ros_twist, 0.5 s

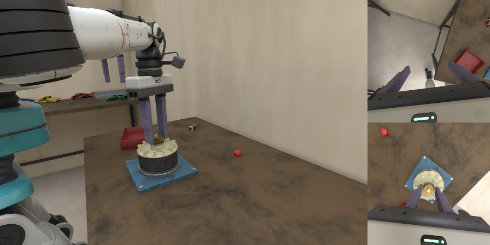R 298 -423 107, 0 0 -100, -100 -8 0, 42. L 500 80 240, 0 0 -100, 0 -100 0, 128. Base. Camera -35 -801 292, 74 61 -29, 63 -78 -5

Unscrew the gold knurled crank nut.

right_twist: {linear: {x: 0.001, y: -0.001, z: 0.001}, angular: {x: 0.00, y: 0.01, z: -1.28}}
right_gripper: {position: 0.002}
left_twist: {linear: {x: 0.000, y: 0.000, z: 0.000}, angular: {x: 0.00, y: 0.00, z: 0.00}}
left_gripper: {position: 0.128}
cmd_vel: {linear: {x: 0.000, y: 0.000}, angular: {z: 0.000}}
